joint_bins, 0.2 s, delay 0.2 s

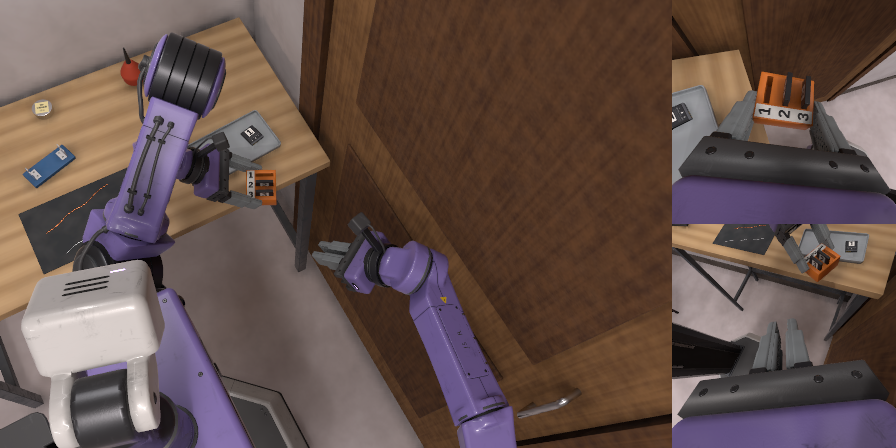R joints 95 11 81 90 120 59 -76, 380 179 1004, -38 64 -67, 87 50 -1, 12. L joints 137 23 -49 134 124 -84 30, 351 404 897, 71 -36 -61, -45 -89 0, 68. Torso joints 748. Camera 139 -111 2002, 26 30 -92, 86 -50 8

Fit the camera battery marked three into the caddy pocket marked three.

128 128 128 128 128 128 128 32 129 141 123 120 140 134 133 156 127
